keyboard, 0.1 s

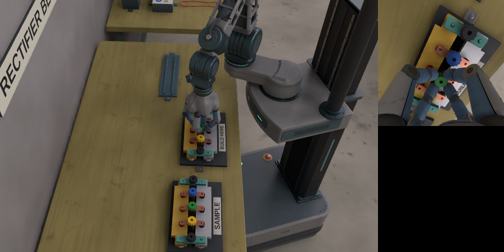R 53 1048 943, 0 100 -1, 94 0 -33, 21, tips 0 -20 158, 20 0 157, 0 20 158, -20 0 157. Base. Camera 1122, 1 75 67, 100 -1 0

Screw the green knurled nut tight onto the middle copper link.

> e12 x15
